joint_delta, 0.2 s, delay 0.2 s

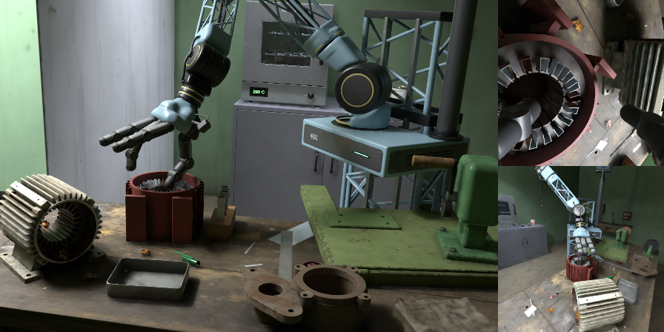R joints 56 46 71 130 -101 34 75, 688 31 146, 52 11 -85, 83 16 53, 90, tips 0 -58 176, 30 125 157, 0 56 178, -30 125 157. Torso joints 474. Camera 1069 1130 505, -48 -83 -28, -87 49 5

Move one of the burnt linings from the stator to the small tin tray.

R498503497501492502506500t500500500i500500500m500500500r500500500
